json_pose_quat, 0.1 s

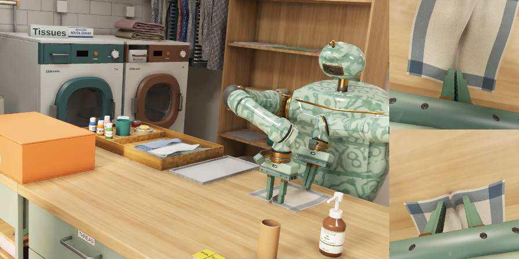R 549 -37 14, 1 0 -100, -21 -98 0, 33. L 376 0 21, 34 -6 -94, -17 -99 0, 3. Base. Camera 1921 510 545, -83 -52 -22, -54 84 8
{"right": {"position": [0.549, -0.037, 0.014], "rotation": [0.001, 0.994, -0.105, 0.005], "gripper": 0.033}, "left": {"position": [0.376, 0.000, 0.021], "rotation": [0.014, 0.981, -0.084, 0.175], "gripper": 0.003}, "base": [0.000, 0.000, 0.000]}

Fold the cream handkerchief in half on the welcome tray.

{"right": {"position": [0.549, -0.037, 0.011], "rotation": [0.001, 0.994, -0.105, 0.006], "gripper": 0.030}, "left": {"rotation": [0.014, 0.981, -0.085, 0.175]}}
